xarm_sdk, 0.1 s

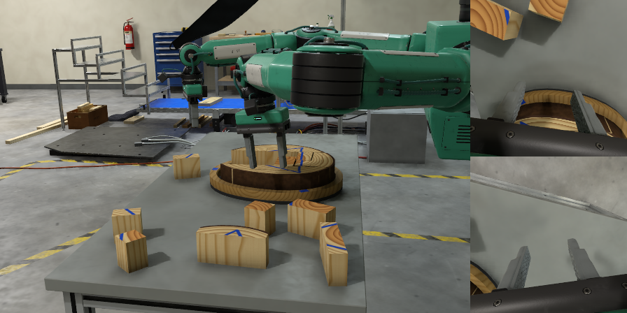R 825 -172 108, 1 -1 -100, 47 -88 1, 51. L 492 240 110, -11 0 -99, 98 -15 -11, 62. Camera 243 1321 441, 28 -92 -27, -96 -28 -3
right.set_servo_cartesian([824.8, -171.9, 107.5, 179.5, -0.2, 28.3])
right.set_gripper_position(398)
left.set_servo_cartesian([492.0, 239.6, 109.7, -173.7, 0.7, 81.6])
left.set_gripper_position(477)

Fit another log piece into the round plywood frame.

right.set_servo_cartesian([824.6, -171.9, 107.8, 179.6, -0.3, 28.3])
left.set_servo_cartesian([486.9, 299.9, 108.7, -176.5, 0.4, 77.5])
